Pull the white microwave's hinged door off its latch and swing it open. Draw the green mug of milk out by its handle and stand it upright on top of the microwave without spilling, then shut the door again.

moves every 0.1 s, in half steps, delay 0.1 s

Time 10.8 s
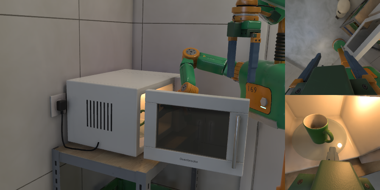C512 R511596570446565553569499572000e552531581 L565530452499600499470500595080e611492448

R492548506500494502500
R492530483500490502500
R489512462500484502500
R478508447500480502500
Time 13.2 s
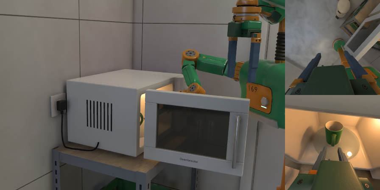C512 R506587557425554537545500589036e551529578 L565530452500600499470500595080e611492448

hold
R497504505
R481514512
R469524517
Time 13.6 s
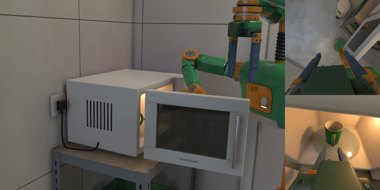C512 R504589558425554538545500589036e551530579 L565530452499600499470500595080e612492448

R465526518
R465526518e500520506
R466524518e502522509
R476520515e502518509
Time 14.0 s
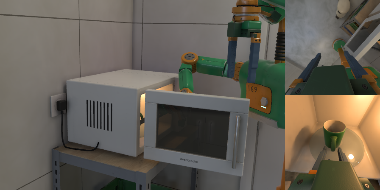C512 R496594561425555538545500589036e551534581 L565530452499600499470500595080e611492448

R490510508
hold
hold
hold
hold
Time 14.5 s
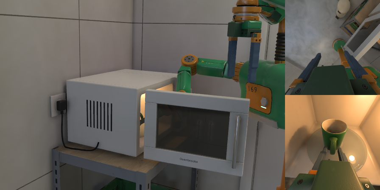C512 R495596562425554537545500589036e551535581 L565530452499600499470500595080e611492448

hold
R504498499
hold
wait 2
R502500500500500500464
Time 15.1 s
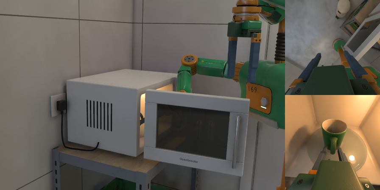C512 R495595562425555537545500589036e551535581 L565530452499600499470500595080e611492448

hold
hold
hold
hold
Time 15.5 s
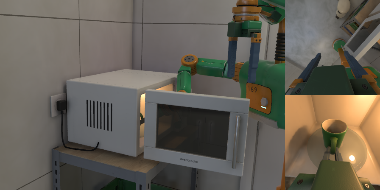C512 R495595562425555537545501589014e552535581 L565530452499600499470500595080e611492448

hold
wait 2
R502482499
R502466499
R502470500
